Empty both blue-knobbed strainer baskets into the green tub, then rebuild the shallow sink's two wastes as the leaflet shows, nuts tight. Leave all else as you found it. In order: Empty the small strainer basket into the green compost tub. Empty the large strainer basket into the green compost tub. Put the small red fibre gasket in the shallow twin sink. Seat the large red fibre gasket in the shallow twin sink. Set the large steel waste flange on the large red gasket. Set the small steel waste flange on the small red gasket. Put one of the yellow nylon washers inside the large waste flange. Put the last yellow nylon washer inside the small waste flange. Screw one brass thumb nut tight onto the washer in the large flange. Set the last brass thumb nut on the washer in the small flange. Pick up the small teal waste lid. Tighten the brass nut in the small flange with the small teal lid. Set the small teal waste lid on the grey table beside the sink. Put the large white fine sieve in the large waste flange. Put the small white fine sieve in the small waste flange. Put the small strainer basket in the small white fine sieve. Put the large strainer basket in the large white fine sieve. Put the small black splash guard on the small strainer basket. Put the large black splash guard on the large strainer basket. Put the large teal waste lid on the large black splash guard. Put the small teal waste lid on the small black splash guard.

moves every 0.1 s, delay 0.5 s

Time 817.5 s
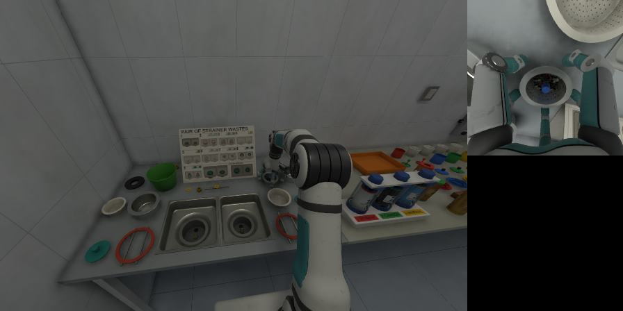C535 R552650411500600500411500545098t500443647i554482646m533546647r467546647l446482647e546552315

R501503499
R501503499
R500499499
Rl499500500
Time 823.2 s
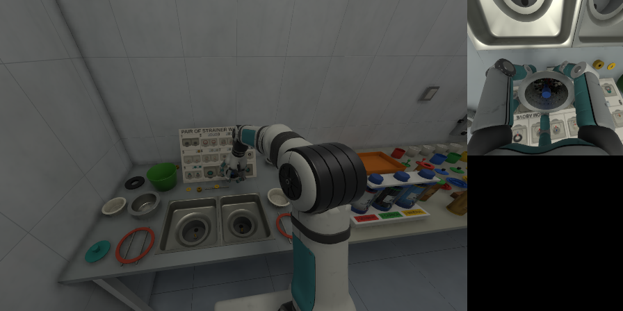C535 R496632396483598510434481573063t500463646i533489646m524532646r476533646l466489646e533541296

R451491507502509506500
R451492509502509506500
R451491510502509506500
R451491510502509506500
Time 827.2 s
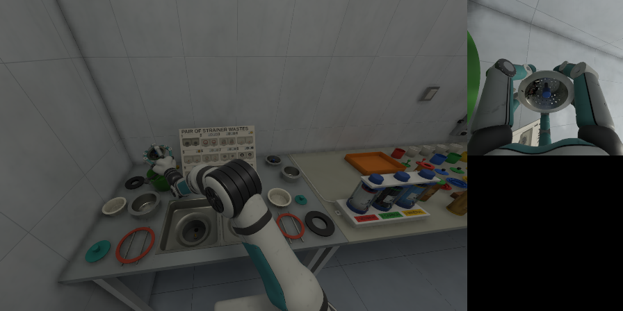C535 R403605410435470569560423523063t500462646i533490647m524532646r476533646l466489647e500561308

hold
hold
hold
hold
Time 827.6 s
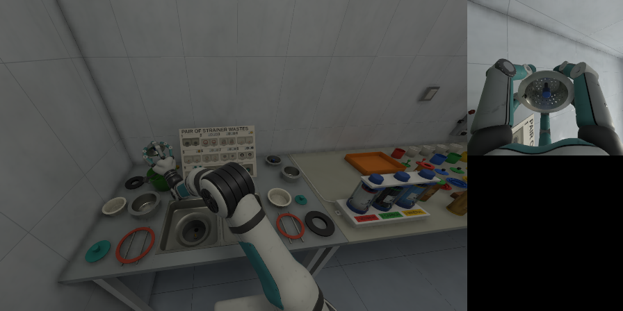C535 R404599409440452564569429512063t500462646i533490647m524532646r476533646l466489647e497565311

hold
hold
R501497498
hold
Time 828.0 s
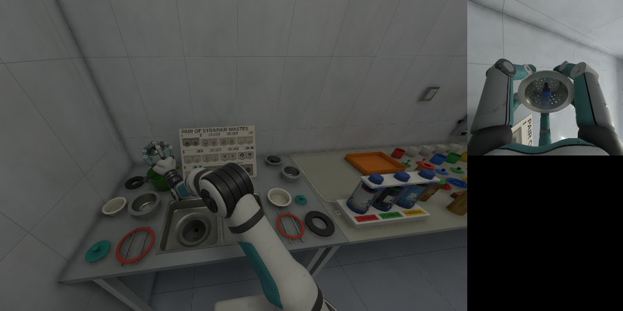C535 R405599409440450563571430511063t500462646i533490647m524532646r476533646l466489647e497565312

Ri492504497m492493497r507493497
hold
hold
R501500500499500499500
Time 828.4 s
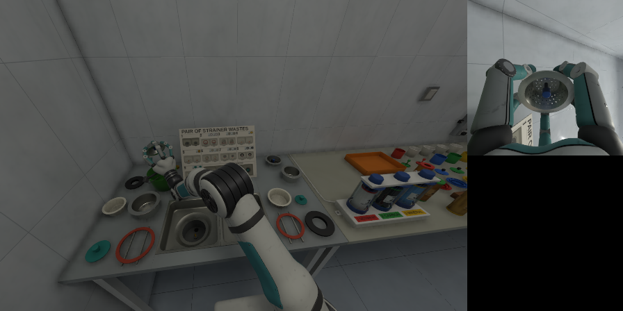C535 R405599409440450563571430511063t500462646i533490647m524532646r476533646l466489647e497565312

R500502500497500498500
R500506501494500495500
R499509502492500492500
R498511503490500490500
R497513504487500488500
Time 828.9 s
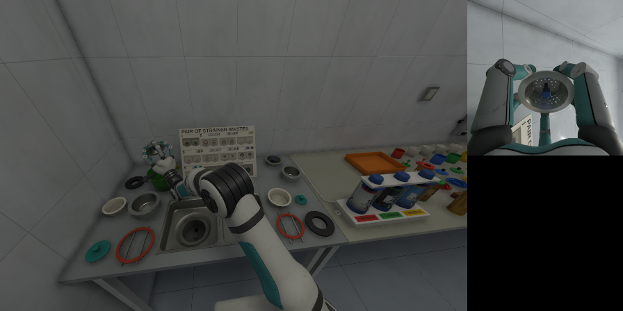C535 R405599408440450563570430511063t500462646i533490647m523532646r476533646l466489647e497565311

R497514503486500487500
R498513502487500487500
R498512502487500487500
R498510502487500488500
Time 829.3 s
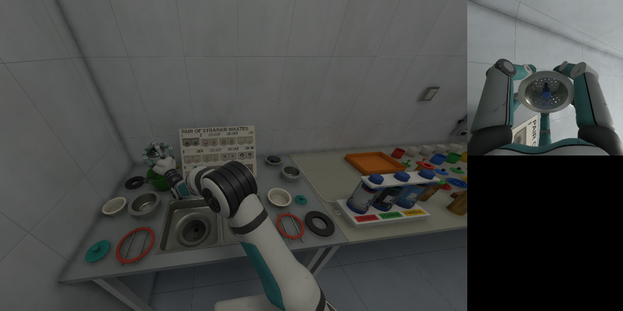C535 R404602410436462567564425518063t500462646i533490647m523532646r476533646l466489647e498563310

R499507502487500488500
R500506501486500487500
R500504500486500487500
R500505500487500487500
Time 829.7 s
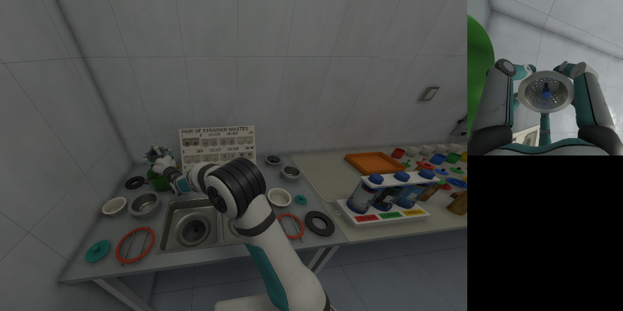C535 R402610411432489572549419534063t500462646i533490647m523532646r476533646l466489647e501558306

R501505500487500487500
R501505500486500488500
R501504499486500488500
R502503498487500487500
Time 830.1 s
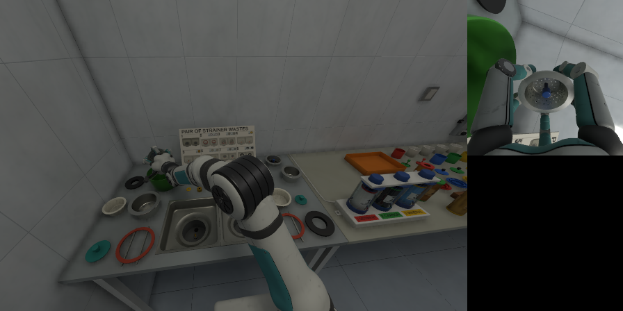C535 R401615413432517572533420551063t500462646i533490647m523532646r476533646l466489647e504554303

R503501497487500487500
R504499497487500487500
R504499497487500487500
R504500497487500488500
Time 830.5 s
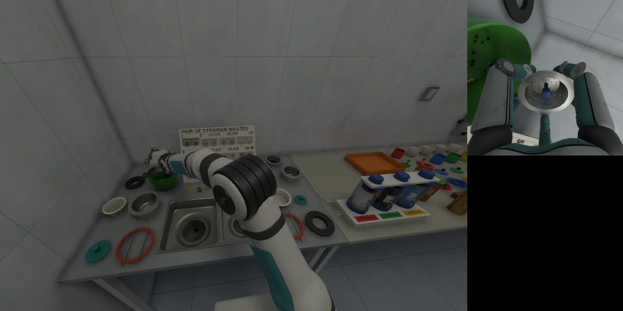C535 R401618413438544565519427566063t500462646i533490647m523532646r476533646l466489647e505553302

R504500496487500488500
R504499496488500489500
R504494497491500491500
R504488497493501494500
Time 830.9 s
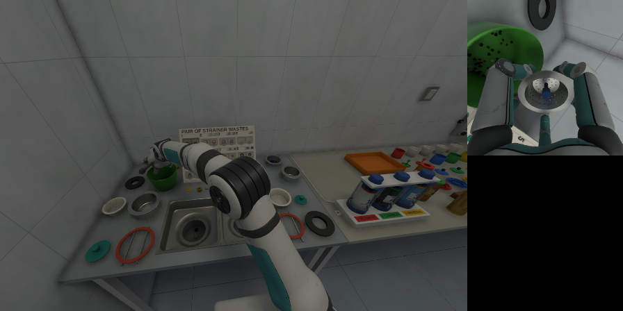C535 R402620411449567554505440580063t500462646i533490647m523532646r476533646l466489647e503556304

R508483498495501496500
R514483499497501498500
R525491499498501498500
R537500499497502498500
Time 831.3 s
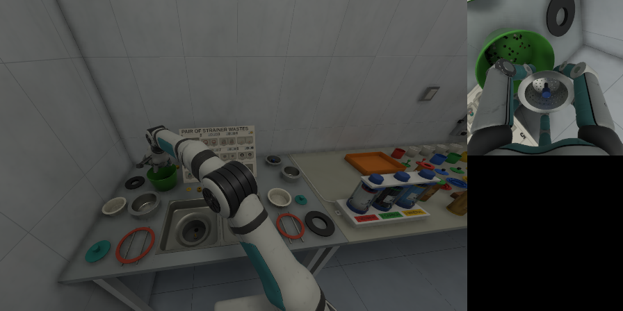C535 R403621410462583540496455589063t500462646i533490647m523532646r476533646l466489647e498563310

R547504500496503498500
R552506501496502497500
R554507501496502497500
R554507500496503497500
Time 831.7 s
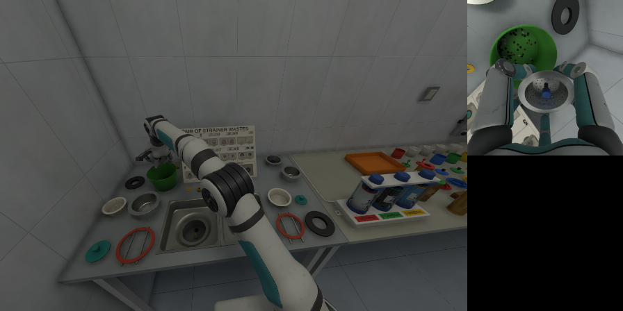C535 R408615409467588535495462592063t500462646i533490647m523532646r476533646l466489647e497566312

R554506500496503496500
R554506501496503496500
R554507501495503497500
R554507500495502497500
